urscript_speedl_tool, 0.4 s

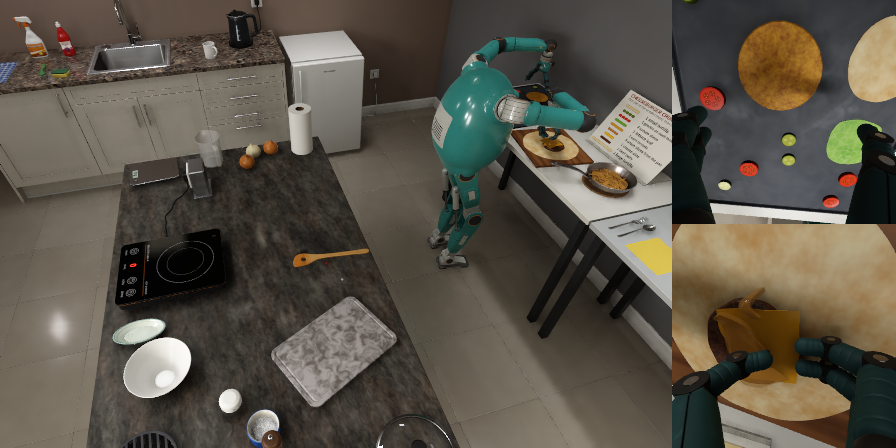R 1140 1250 1976, 8 98 -19, -39 21 90, 20, tips 0 -19 130, 12 18 130, -12 18 130. L 1224 1176 2463, 0 100 0, 37 0 -93, 126, tips 0 84 140, 12 -82 141, -12 -83 142. Base. Camera 2151, 0 69 72, 100 0 0

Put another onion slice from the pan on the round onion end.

speedl(in_tool([0.002, -0.004, -0.053, 0.00, 0.00, 0.00]), a=5) # right
rq_move(215) # right
set_thumb([0.000, 0.000, 0.000]) # right
set_index([0.000, 0.000, 0.000]) # right
set_middle([0.000, 0.000, 0.000]) # right
speedl(in_tool([0.000, 0.000, 0.000, 0.00, 0.00, 0.00]), a=5) # left
rq_move(0) # left
set_thumb([0.000, 0.000, 0.000]) # left
set_index([0.000, 0.000, 0.000]) # left
set_middle([0.000, 0.000, 0.000]) # left
set_base([0.000, 0.000, 0.000])
